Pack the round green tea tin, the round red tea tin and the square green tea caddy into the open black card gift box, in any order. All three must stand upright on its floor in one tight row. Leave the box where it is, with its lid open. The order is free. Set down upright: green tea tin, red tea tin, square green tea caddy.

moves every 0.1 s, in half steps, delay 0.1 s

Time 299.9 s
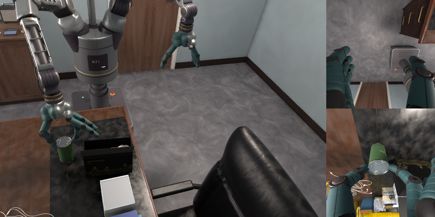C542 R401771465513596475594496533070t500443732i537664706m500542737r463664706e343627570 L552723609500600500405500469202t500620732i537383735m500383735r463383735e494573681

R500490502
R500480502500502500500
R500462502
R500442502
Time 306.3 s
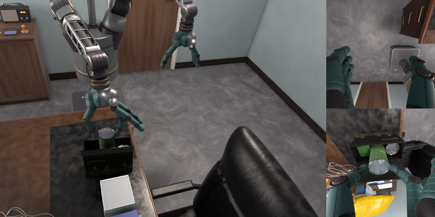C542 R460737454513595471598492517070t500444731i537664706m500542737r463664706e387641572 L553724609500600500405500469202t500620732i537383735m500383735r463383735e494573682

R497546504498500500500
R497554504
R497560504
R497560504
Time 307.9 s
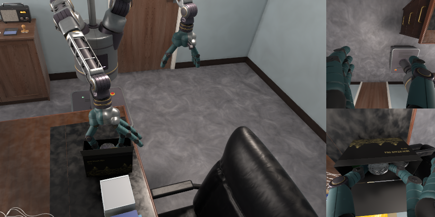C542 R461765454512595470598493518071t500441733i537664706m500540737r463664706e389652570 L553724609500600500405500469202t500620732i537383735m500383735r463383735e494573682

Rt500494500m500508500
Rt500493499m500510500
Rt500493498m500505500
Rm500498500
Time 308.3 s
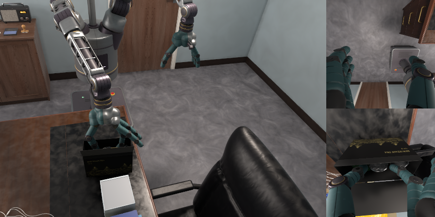C542 R461765454512595470598494518080t500439732i537664706m500547737r463664706e389652570 L553724609500600500405500469202t500620732i537383735m500383735r463383735e494573682

Rt500497499m500494500
R495502503t500502500m500492501
Rt500506501m500493501
Rt500511502m500494501
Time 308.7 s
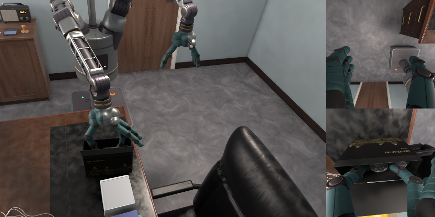C542 R461765454513594470598493518081t500435731i537664706m500544737r463664706e388652570 L553724609500600500405500469202t500620732i537383735m500383735r463383735e494573682

Rt500507502
Rt500505502m500499500
Rt500501501m500503499
Rt500497500m500505499
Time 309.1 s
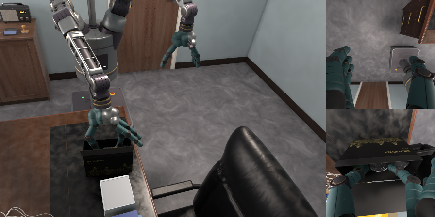C542 R460765454512595470598493518069t500443733i537664706m500539737r463664706e389652570 L553724609500600500405500469202t500620732i537383735m500383735r463383735e494573682

R499502504t500494499
R497486504t500491498m500502500
R493462503t500490497
R494428501t500496499
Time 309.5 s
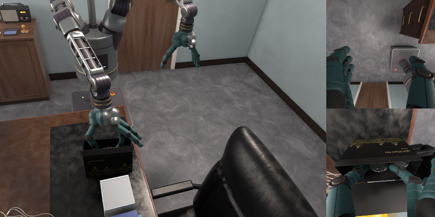C542 R460764454512595470598494518077t500438732i537664706m500544737r463664706e389652570 L553724609500600500405500469202t500620732i537383735m500383735r463383735e494573682

R495404505t500503500m500502499
R493392517t500506501m500502498
R486390532m500502498
R474402550t500503501e461412521
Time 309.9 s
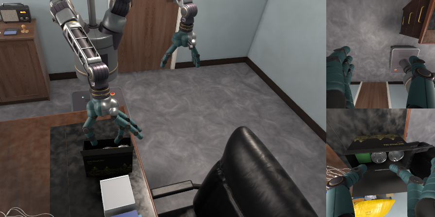C542 R459745456513594469598492518079t500438731i537664706m500545735r463664706e384635573 L553724609500600500405500469202t500620732i537383735m500383735r463383735e494573682

R462418568e450404525
R456436581t500501500m500501500
R454444587t500501500
R463458576
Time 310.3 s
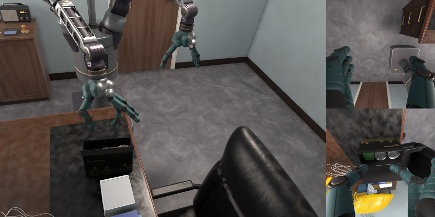C542 R453731467513594468598492518078t500439732i537664706m500546735r463664706e374616579 L553724609499600500405500469202t500620732i537383735m500383735r463383735e494573681

R473472554
R484488528
R492496509
hold
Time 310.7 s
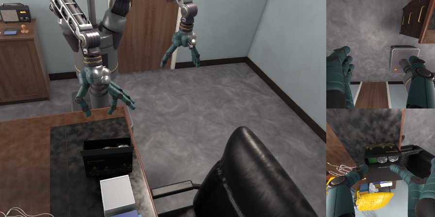C542 R447724479513594469598492518078t500440732i537664706m500546735r463664706e367603586 L553724609500600500405500469202t500620732i537383735m500383735r463383735e494573681

hold
hold
hold
R500496502
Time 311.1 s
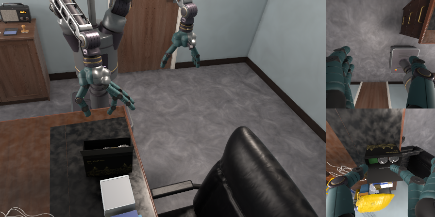C542 R447725479513595470598493518078t500440732i537664706m500546735r463664706e367604586 L553724609500600500405500469202t500620732i537383735m500383735r463383735e494573681

R502496500
hold
hold
hold
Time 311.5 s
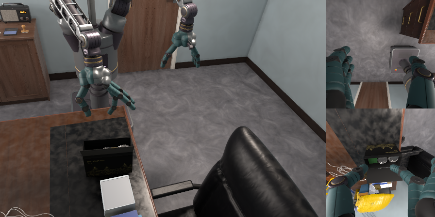C542 R448724478513595470598493518078t500440732i537664706m500546735r463664706e368604586 L553724609500600500405500469202t500620732i537383735m500383735r463383735e494573681

hold
hold
hold
hold
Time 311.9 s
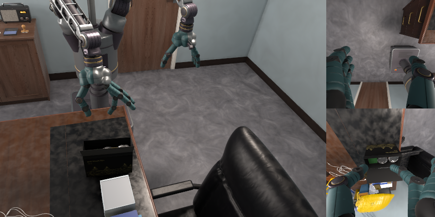C542 R448724478513595470598493518078t500440732i537664706m500546735r463664706e368604586 L553724609500600500405500469202t500620732i537383735m500383735r463383735e494573681

hold
hold
hold
hold
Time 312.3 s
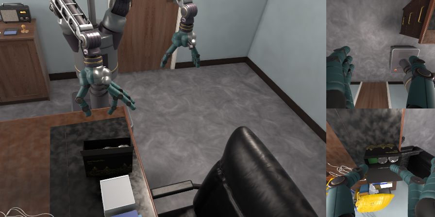C542 R448724478513595470598493518078t500440732i537664706m500546735r463664706e368604586 L553724609500600500405500469202t500620732i537383735m500383735r463383735e494573681

done
